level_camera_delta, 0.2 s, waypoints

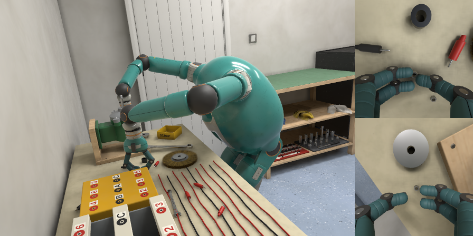R -303 453 1295, 1 100 1, -12 1 -99, 18, tips 0 -18 130, 12 17 130, -12 17 130. L -203 477 903, 0 100 0, 100 0 -4, 2, tips 0 11 130, 12 -10 131, -12 -6 129. Base. Camera 1282, -3 29 96, 99 12 0

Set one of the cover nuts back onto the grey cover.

R500500500500499500501t500500500i500500500m500500500 L500490500500500500498t500497499i500505498m500499501 B500500500
